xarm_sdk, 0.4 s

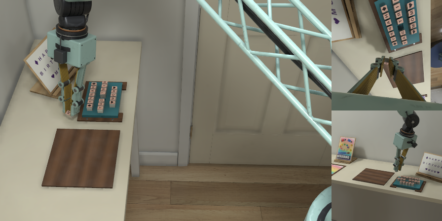R 710 -573 69, 10 24 -97, -88 47 2, 17. Base. Camera 406 424 1035, 1 -71 -70, -100 -2 1
arm.set_servo_cartesian([709.8, -573.3, 69.2, 178.7, 15.1, -118.1])
arm.set_gripper_position(81)
base.move(0.0, 0.0, 0.0)

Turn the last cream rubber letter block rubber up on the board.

arm.set_servo_cartesian([737.5, -595.1, 60.2, 179.5, 32.4, -115.4])
arm.set_gripper_position(44)
